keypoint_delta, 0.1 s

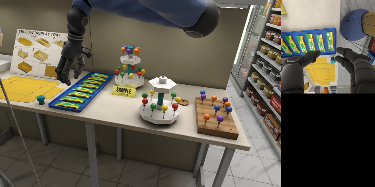R -298 340 775, -23 97 7, -36 -2 -93, 47, tips 0 -36 176, 15 34 178, -15 34 178. Base. Camera 464, 2 46 89, 100 -5 0

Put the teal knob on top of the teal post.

R481505503504501496504501496t500500500i500499500m500500500 B500500500
